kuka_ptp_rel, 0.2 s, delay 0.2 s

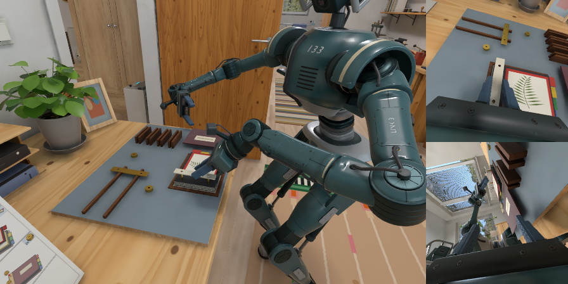R joints 50 53 -67 65 -26 91 -19, 441 -237 858, -24 96 -15, 3 -14 -99, 80. L joints 52 58 -73 126 -150 55 53, 472 151 842, 65 -31 -69, -42 -91 1, 21. Torso joints 336. Base. Camera 559 716 1255, -19 -85 -48, -98 21 3

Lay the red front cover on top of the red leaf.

R: PTP_REL {A1 0.09, A2 -0.04, A3 -0.01, A4 -0.03, A5 0.00, A6 0.00, A7 0.08}
L: GRIP(0.0)
